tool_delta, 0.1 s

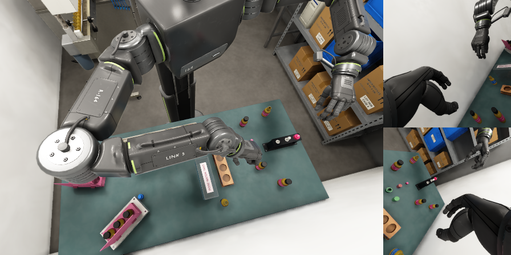R 163 548 109, 11 92 -37, 95 0 30, 34, tips 13 16 104, 20 62 105, 5 62 105, -8 33 56, -17 33 50. L 399 486 248, -17 89 -42, 21 44 87, 37, tips 13 -15 104, 20 -64 105, 5 -65 105, -8 -33 55, -18 -33 50. Base. Camera 853, -1 93 38, 100 1 0

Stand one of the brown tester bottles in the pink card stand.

R548542499491495475499t500500500i500500500m500500500r500500500l500500500 L500500500500500500501t500500500m500500500r500500500l500500500 B500500500
